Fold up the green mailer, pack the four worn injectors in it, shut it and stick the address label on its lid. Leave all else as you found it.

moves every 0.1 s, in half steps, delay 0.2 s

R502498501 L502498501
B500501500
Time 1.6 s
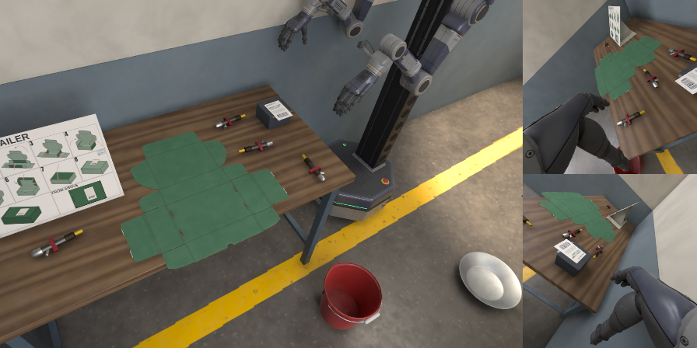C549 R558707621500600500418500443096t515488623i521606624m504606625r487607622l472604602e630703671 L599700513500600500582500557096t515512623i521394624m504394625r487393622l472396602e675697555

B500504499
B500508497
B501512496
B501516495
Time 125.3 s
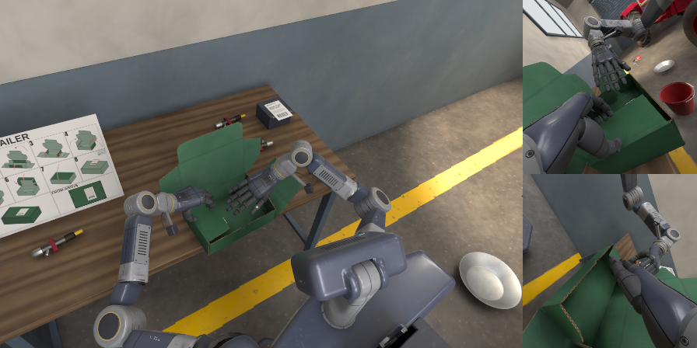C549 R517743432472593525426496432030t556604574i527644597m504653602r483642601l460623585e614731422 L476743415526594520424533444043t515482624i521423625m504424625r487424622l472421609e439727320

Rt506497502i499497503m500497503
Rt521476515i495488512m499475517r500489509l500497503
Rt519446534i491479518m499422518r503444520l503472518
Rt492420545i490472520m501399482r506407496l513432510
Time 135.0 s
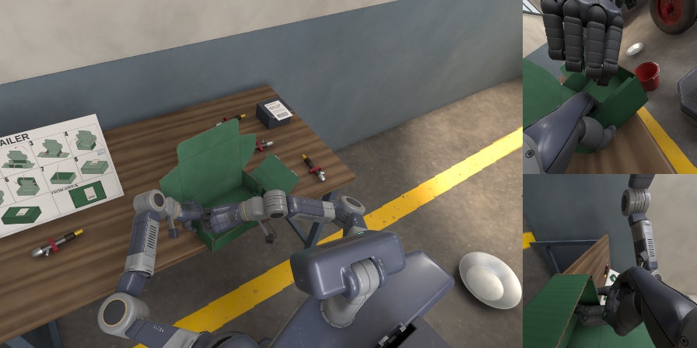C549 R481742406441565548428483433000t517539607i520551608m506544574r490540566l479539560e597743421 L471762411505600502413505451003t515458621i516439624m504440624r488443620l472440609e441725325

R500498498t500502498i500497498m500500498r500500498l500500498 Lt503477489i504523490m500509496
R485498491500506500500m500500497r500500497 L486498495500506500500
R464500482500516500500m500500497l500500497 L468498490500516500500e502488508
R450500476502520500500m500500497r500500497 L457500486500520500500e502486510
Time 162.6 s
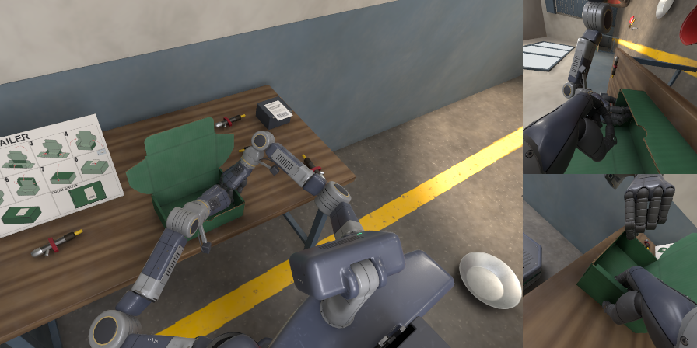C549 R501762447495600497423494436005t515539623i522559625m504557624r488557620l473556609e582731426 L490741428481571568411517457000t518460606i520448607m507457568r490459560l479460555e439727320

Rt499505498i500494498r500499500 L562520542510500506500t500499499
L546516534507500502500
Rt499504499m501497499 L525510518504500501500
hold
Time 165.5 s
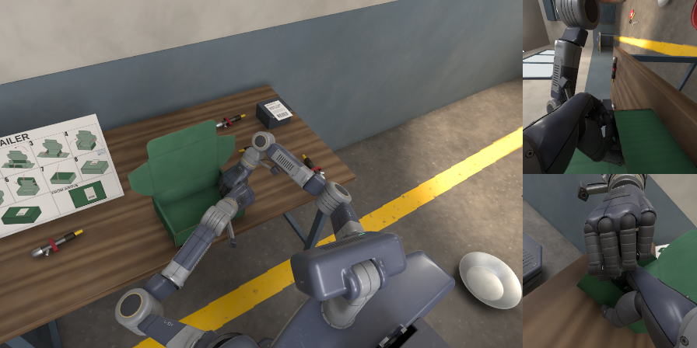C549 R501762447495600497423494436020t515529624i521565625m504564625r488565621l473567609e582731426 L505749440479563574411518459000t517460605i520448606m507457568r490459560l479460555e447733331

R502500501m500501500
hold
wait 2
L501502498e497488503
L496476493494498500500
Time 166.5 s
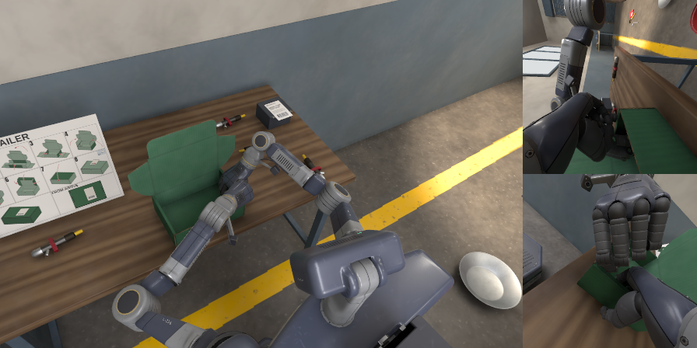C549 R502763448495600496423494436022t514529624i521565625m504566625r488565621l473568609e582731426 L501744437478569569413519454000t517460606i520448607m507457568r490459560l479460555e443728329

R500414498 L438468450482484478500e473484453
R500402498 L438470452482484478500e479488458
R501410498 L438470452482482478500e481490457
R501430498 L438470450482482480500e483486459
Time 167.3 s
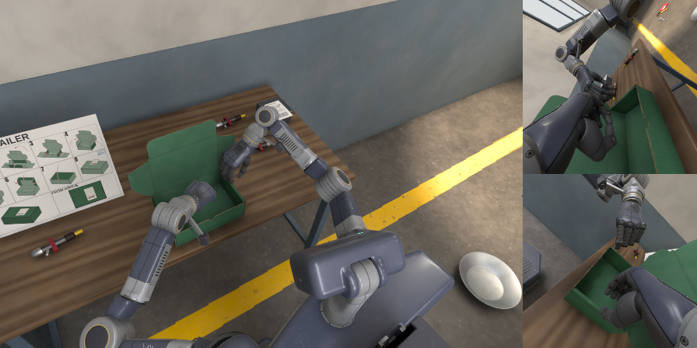C549 R502735448495600497423494436022t514529624i521565625m504566625r488565621l473568609e579716429 L474730414490589544437528428000t517460606i520448607m507457568r490459560l479460555e434722308

L479488481
hold
hold
hold
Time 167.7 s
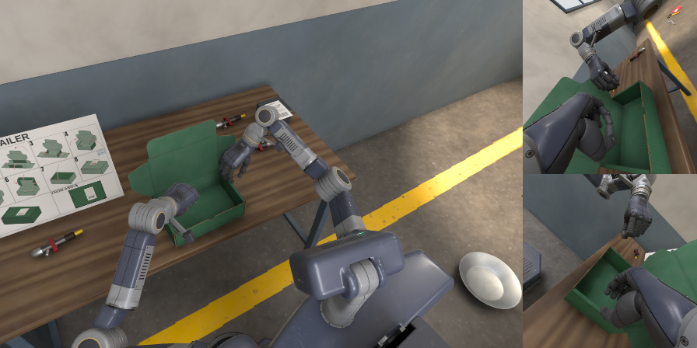C549 R501735447495600496423494436022t514529624i521565625m504566625r488565621l473568609e579716429 L467726408495593536444528422000t517460606i520448607m507457568r490459560l479460555e433721305

hold
R501498498
R501498496
hold
hold
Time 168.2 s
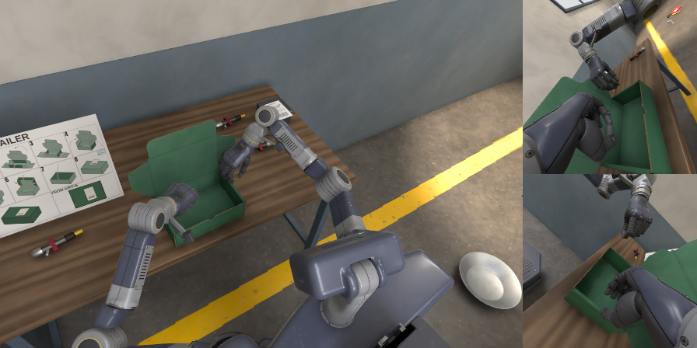C549 R501735447495600497423494436022t514529624i521565625m504566625r488565621l473568609e579716429 L467727409495593536444527422000t517460606i520448607m507457568r490459560l479460555e433721305

hold
R527494493500510502500 L484496486501490498500
R553488488500520506500 L466492474500480494500
R572484483498526509500 L455488462500474492500
R582482481498532509500e596538490 L448488458502470491500e496502445
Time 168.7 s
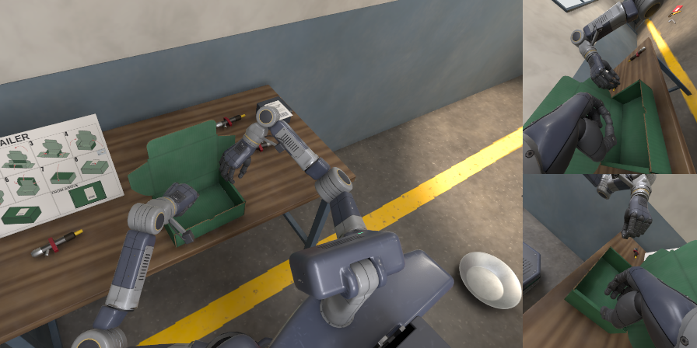C549 R505734447494600497420493440022t514529624i521565625m504566625r488565621l473568609e586720429 L464726407494593536449529419000t517460606i520448607m507457568r490459560l479460555e432721301

R584482480498534509500e598536481 L443490455502468493500e498500443
R584482480498534509500 L443490455502468491500i500502499e501500446
R584482480498532509500 L443490455502468491500
R586482480498532509500 L441488455500468492500
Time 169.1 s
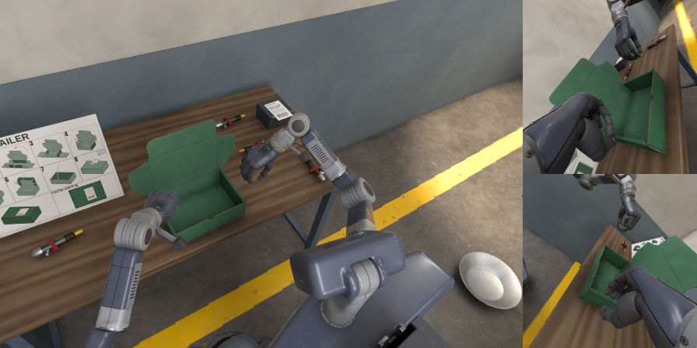C549 R522730443486599499409487462022t514529624i521565625m504566625r488565621l473568609e608729425 L452724398492593536471532410000t517460606i520448607m507457568r490459560l479460555e432722288

R586482480498534509500 L443488457500468492500
R584480480498534509500 L443490457502468491500e505496457
R584480480498532509500 L443490455502468491500
R584482480498532509500e561524447 L443488455500468492500
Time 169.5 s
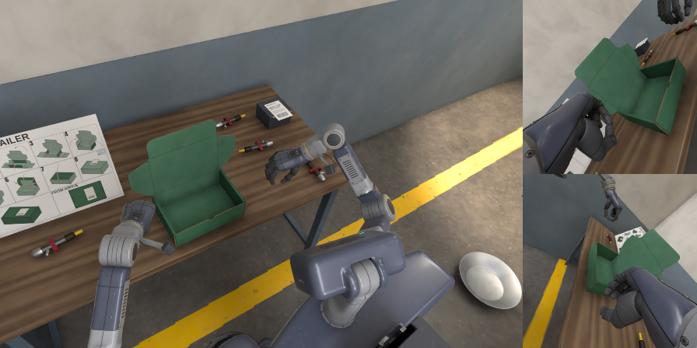C549 R541726439479598502403480487022t514529624i521565625m504566625r488565621l473568609e625736415 L439722388490593534496534406000t517460606i520449607m507457568r490459560l479460555e433722278

R584482480496532509500e557524442 L443488457500468492500
R584482480498532509500e549522442 L443490457502468493500
R583482479498532509500e543522441 L451490461502472493500
R579482480498532509500e537520443 L461492471500478494500
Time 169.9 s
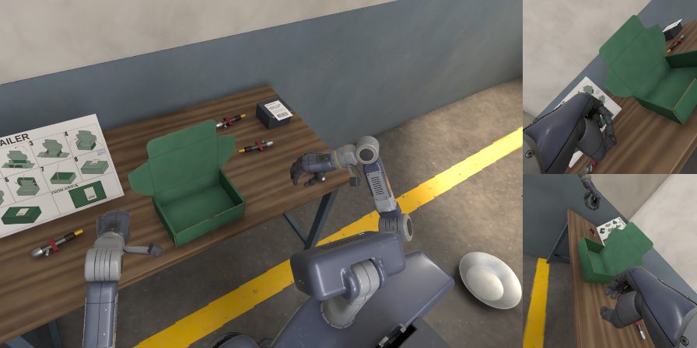C549 R560722435473596507405472512022t514529624i521565625m504566625r488565621l473568609e637742402 L426719378488594533522535409000t517460606i520449607m507457568r490459560l479460555e435721270

R570486484498528507500 L479496483500488498500
R557490487497522505500 L494500493500496500500
R531492492499512502500 L500500500
R509496496
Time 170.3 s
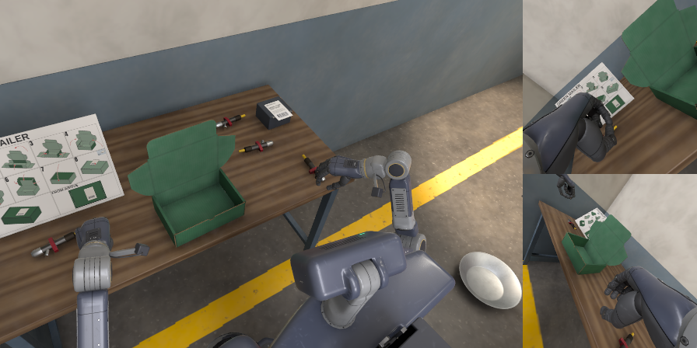C549 R576719432469594513412466534022t514529624i521565625m504566625r488565621l473568609e644746391 L419718373487594532535534413000t517460606i520449607m507457568r490459560l479460555e436720267

R501500498500500500500
hold
B501499500
B506495504
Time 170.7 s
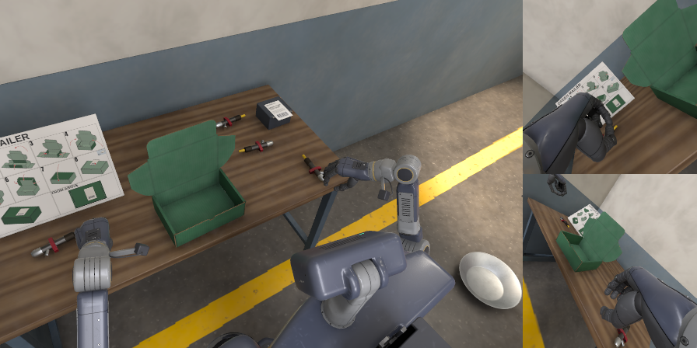C549 R578718431468594514414466537022t514529624i521565625m504566625r488565621l473568609e644746390 L418718373487594532535534413000t517460606i520449607m507457568r490459560l479460555e436720267

B517488510
B529480517
B538473522
B544468525
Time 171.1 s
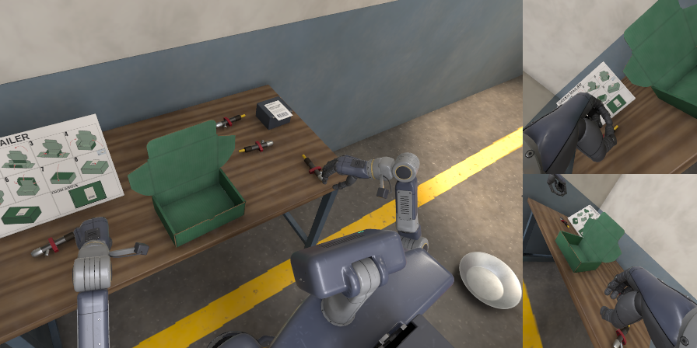C549 R576718436468594514413465535022t514529624i521565625m504566625r488565621l473568609e642746401 L417718375486594532537535414000t517460606i520449607m507457568r490459560l479460555e437720272

B547466527
B546467527
B541471525
B534476520
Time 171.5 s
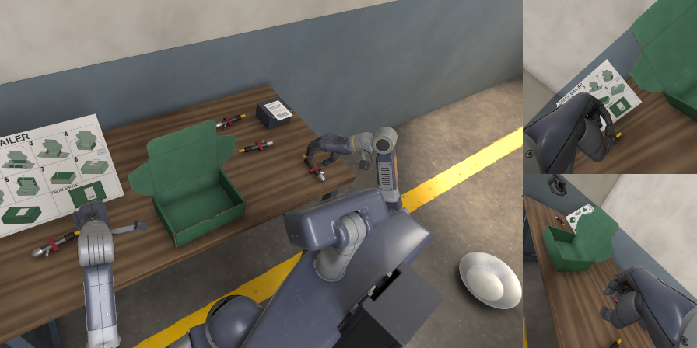C549 R564719463467594510410466528022t514529624i521565625m504566625r488565621l473568609e633746433 L411718389484594530544534417000t517460606i520449607m507457568r490459560l479460555e439720287

B524483514
B513491508
hold
hold
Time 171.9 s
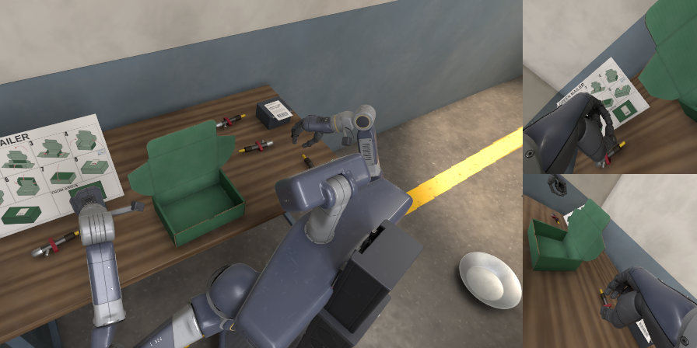C549 R555719480467594508409466523022t514529624i521565625m504566625r488565621l473568609e626746450 L406718398482594529548534419000t517460606i520449607m507457568r490459560l479460555e440720295

hold
Li500501500
hold
hold
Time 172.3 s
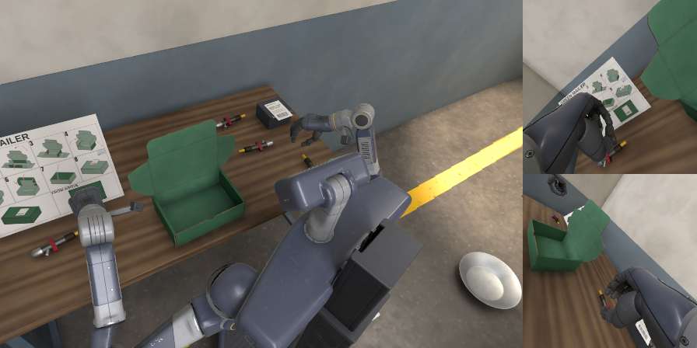C549 R555718479467594509409465523022t514529624i521565625m504566625r488565621l473568609e626746450 L406718396482594529548535420000t517460606i520449607m507457568r490459560l479460555e440720295

hold
R501498498
hold
hold
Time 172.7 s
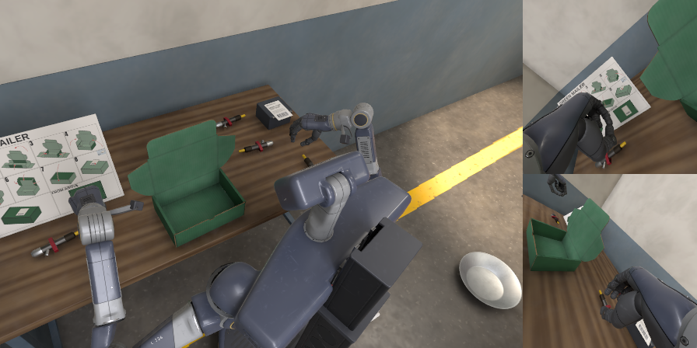C549 R555718480467594508409466523022t514529624i521565625m504566625r488565621l473568609e626746450 L406718397482594529548534419000t517460606i520448608m507457568r490459560l479460555e440720295

L478512495497498497500t501501500i500499499l500500501
L452526492493496496500t499509503i498489501m500500503r500500502l500500502
L433538490490494494500t499518502i497479501m499500505r500502503
L422544487490492492500t498520501i497477500m499500506r500502503l500500502
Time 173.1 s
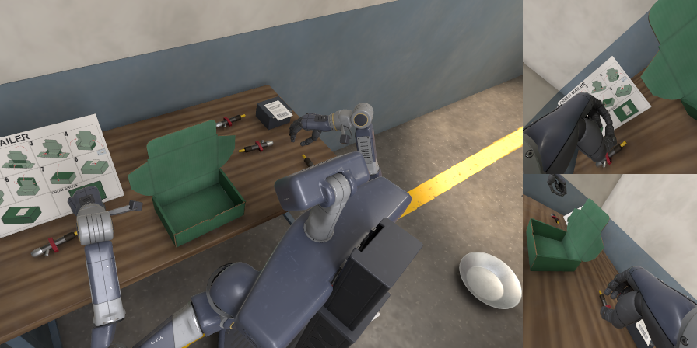C549 R555718480467594508409466523022t514529624i521565625m504566625r488565621l473568609e626746450 L402720397483595527550532419000t517461606i519448607m507457568r490459560l478460555e439721297

L418546486490492492500r500501503l500500502e489496521
L416546487488492493500t499508499i499494499
L418544486488492493500t500503499
L418544486488490493500r500499501l501501502
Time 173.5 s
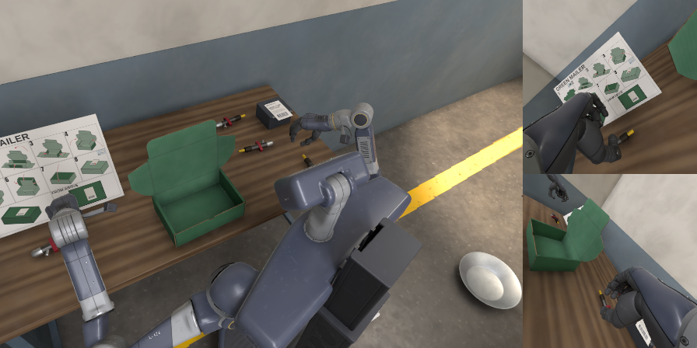C549 R555718480467594509409466523022t514529624i521565625m504566625r488565621l473568609e626746450 L385730394488598519556522420026t515481607i516424607m506457574r490461564l478460558e437720302

L416544487490490492500r500499501
L420544488490492492500l500501501
L431538489490494494500
L446528491491494498500
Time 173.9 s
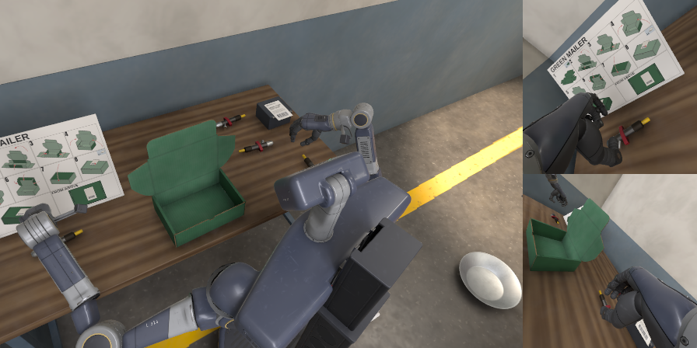C549 R555718480467594509409466523022t514529624i521565625m504566625r488565621l473568609e626746450 L366741391494599509562511422028t516483606i516424607m506457575r490460566l479461560e433719312

L470514495496496499500e496486524
hold
Ll501500500
hold
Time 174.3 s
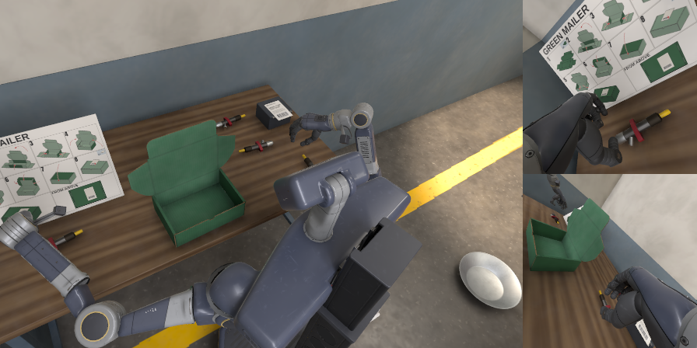C549 R555718480467594509409466523022t514529624i521565625m504566625r488565621l473568609e626746450 L357747389497600504565505424027t516483606i516424607m506457575r490460566l478461560e431716318

L501498498
hold
hold
L500496498
hold
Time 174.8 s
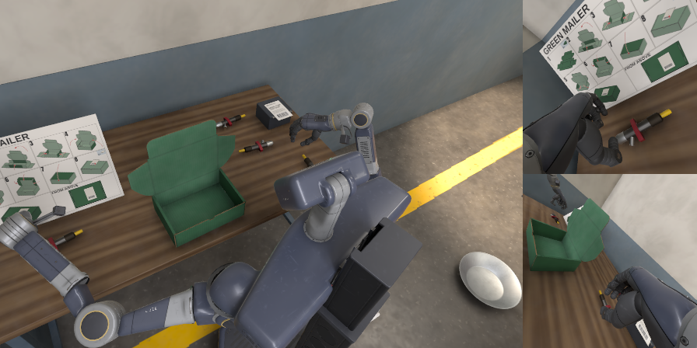C549 R555718480467594508409466523022t514529624i521565625m504566625r488565621l473568609e626746450 L357746389497600504565505424027t516483606i516424607m506457575r490460566l479461560e431716318

hold
hold
L510518508
L521540517500502500500
L526556522500504500500
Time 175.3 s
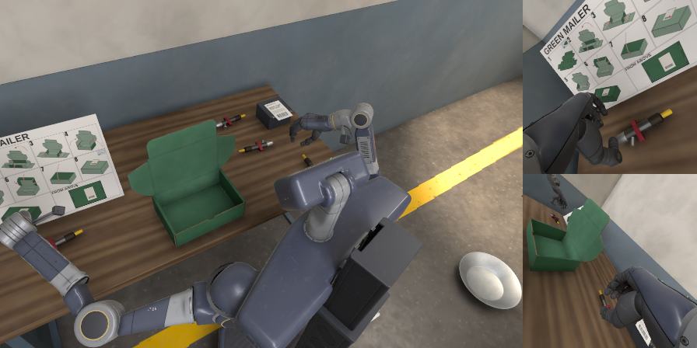C549 R555718480467594509409466523022t514529624i521565625m504566625r488565621l473568609e626746450 L357747389497600504565505424027t516483606i516424607m506457575r490460566l479461560e431717318

L527562524500504500500
L521556519
L516542512500502502500
L510534506
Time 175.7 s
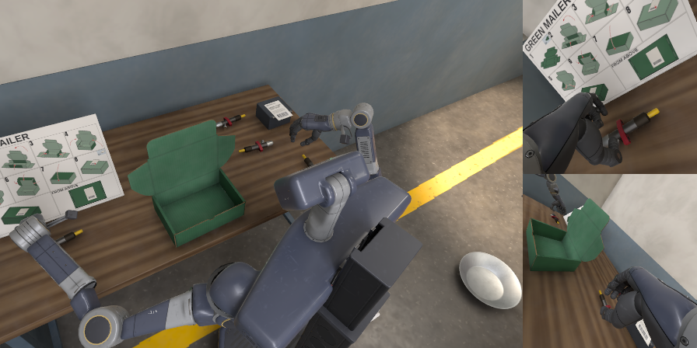C549 R555718480467594508409466523022t514529624i521565625m504566625r488565621l473568609e626746450 L362759394497600504563505422027t516483606i516424607m506457575r490460566l479461560e433725318

L507532502e502510500
L502530501
L500526498
L501516498
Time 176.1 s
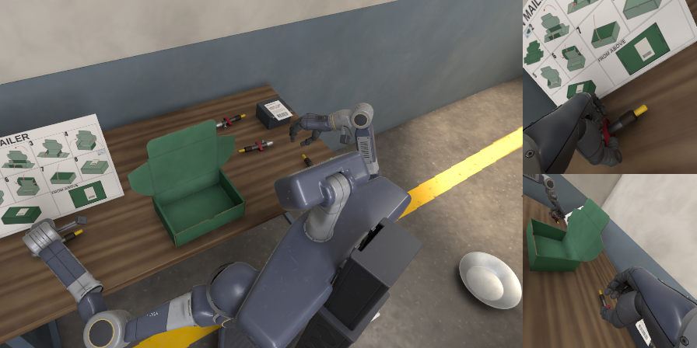C549 R555718480467594509409466523022t514529624i521565625m504566625r488565621l473568609e626746450 L364767396496600504563505422027t516483606i516424607m506457575r490460566l479461560e434729317

L501508498500500498500
L501508498
Lt501500500m501500502
Lt501496500i501504500
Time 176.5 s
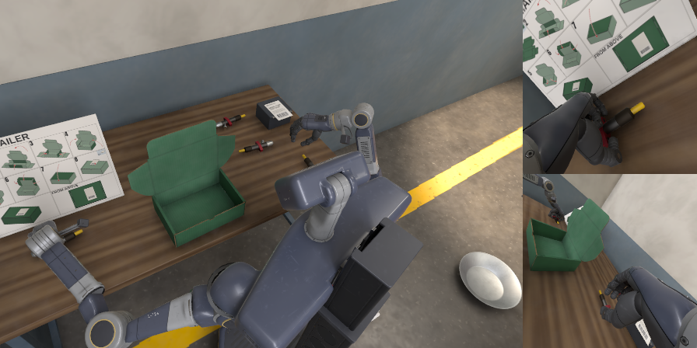C549 R555718480467594509409466523022t514529624i521565625m504566625r488565621l473568609e626746450 L363769396496600504563506422027t516483606i516424607m506457573r490460566l479461560e434729318

Lt501495500i501505500m500500502
hold
Lt500497500i500505500
Li500505500
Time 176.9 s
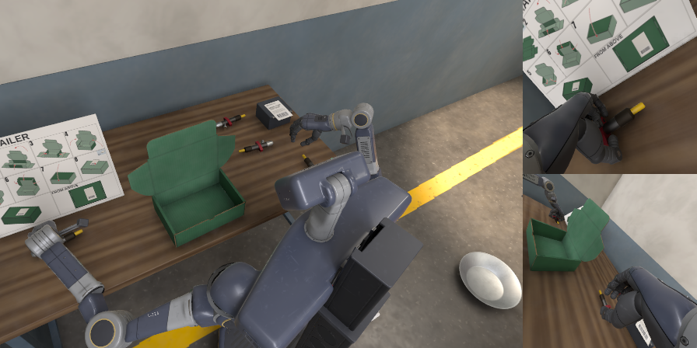C549 R555718480467594508409466523022t514529624i521565625m504566625r488565621l473568609e626746450 L363769396496600504562506422021t517479606i517428607m506457573r490460566l479461560e434729318

Li500505500
Lt500504500i501505500
Li501505500
Li501505500
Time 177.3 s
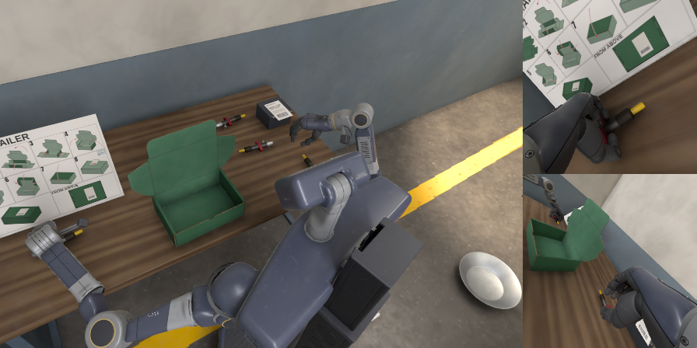C549 R555718480467594508409466523022t514529624i521565625m504566625r488565621l473568609e626746450 L363769396496600504562506422017t517478607i517434607m506457572r490460566l479461560e434729318

Li500505500
Li500505500
Li500505500
Li501505500
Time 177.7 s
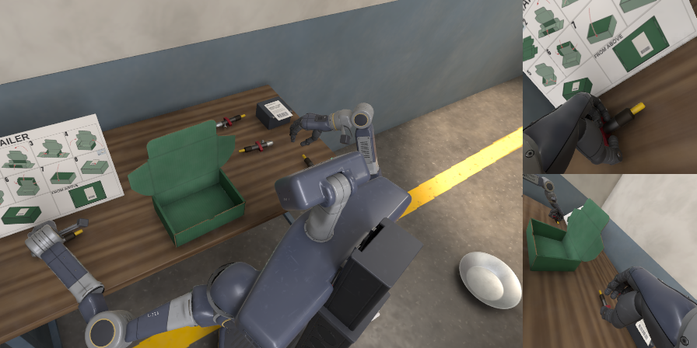C549 R555718480467594508409466523022t514529624i521565625m504566625r488565621l473568609e626746450 L363769396496600504562506422018t517481607i518440608m506457572r490460566l479461560e434729318

Lt500497500i501502499
Lt500490498i501507495m500499500r500500498l500500498
Lt501483495i503514490m500500498r500500497
L503504495t502480493i504518488m500500497l501500497
L503490495m500500497r500500497
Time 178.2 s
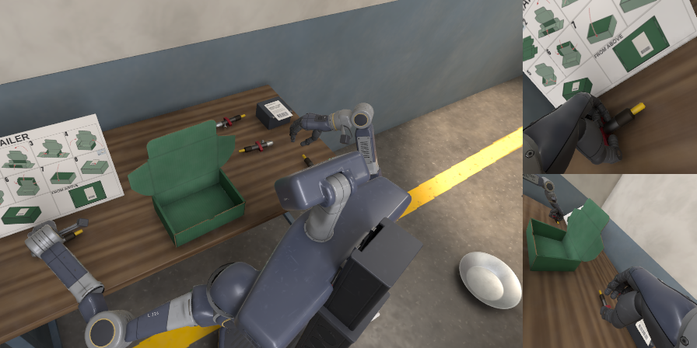C549 R555718480467594508409466523022t514529624i521565625m504566625r488565621l473568609e626746450 L363770396496600504563506422011t517475606i519443607m506457571r490460565l479461559e434730318

L501476498t502481492i505520488m500500497r500500497l501500497
L500460500i505522486m500500497
L502448501i505523484m500500497r500500497l500500498
L504430499m500500497r500500497l500500498
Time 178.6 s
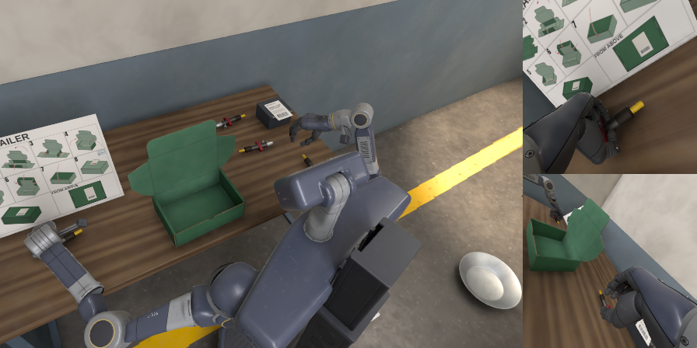C549 R554718480467594508409466523022t514529624i521565625m504566625r488565621l473568609e626746450 L363767396497600504563505422007t518471607i518442609m506457567r491460561l480461555e434728318

L504416499
L515414500t500484490m500499498r499499498l500499498e493452496
L532418502
L558434501500502502500
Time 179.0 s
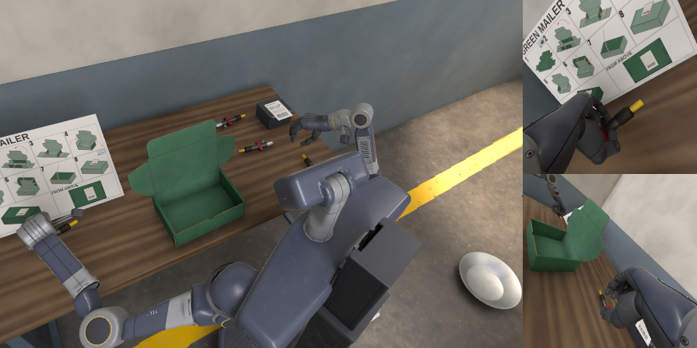C549 R555718480467594509409466523022t514529624i521565625m504566625r488565621l473568609e626746450 L364752396497600504563505422006t518470608i518442610m506457564r491460558l479461553e432720317

L582454504503502503500m500499499r500499499l500499499
L596472504502502501500
L600482505502502501500e514506457
L602488505502502501500r500499499l500499499e512506466
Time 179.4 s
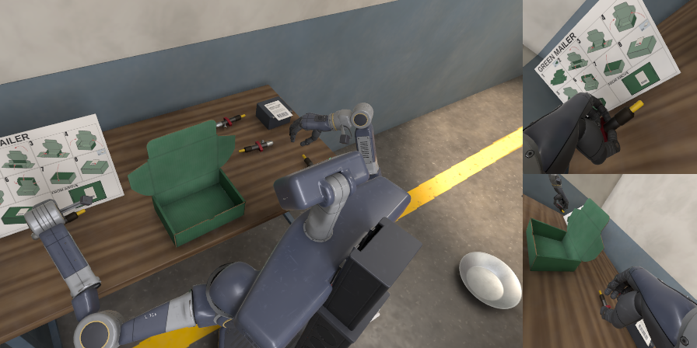C549 R555718480467594508409466523022t514529624i521565625m504566625r488565621l473568609e626746450 L378740397495600506562507422007t518470608i518441610m506455563r490459557l478459552e434718309

L602490505502502501500e510506475
L605490506504502501500e509504479
L604490504504502501500i505523482r499498499e508500482
L602490505502504501500e504496491
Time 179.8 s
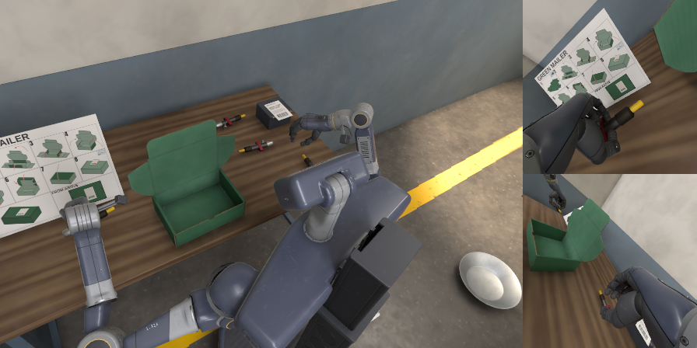C549 R555718480467594508409466523022t514529624i521565625m504566625r488565621l473568609e626746450 L400738398493599508560510421007t518470608i518441610m506455562r490458556l478458551e436719302

L602488505e499494496
L602488505502502500500e496492507
L601488507502502501500e491488515
L601490513502502501500e486482524
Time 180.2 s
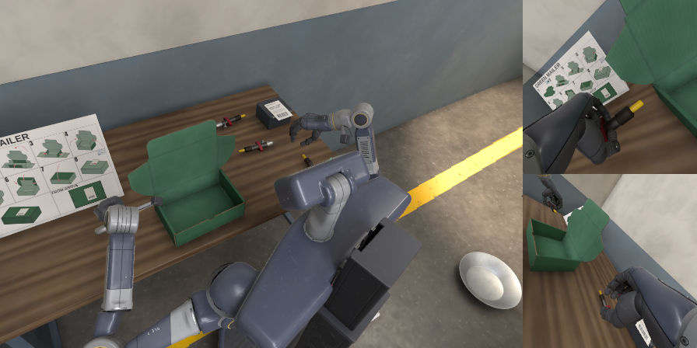C549 R555718480467594508409466523022t514529624i521565625m504566625r488565621l473568609e626746450 L423736400492599510559513420007t518470608i518441610m506455562r489457555l478458551e437719301

L600494520502502501500e480480542
L595500533502504501500e475478564
L587502548502504501500e475472587
L576508561502502501500e479472603
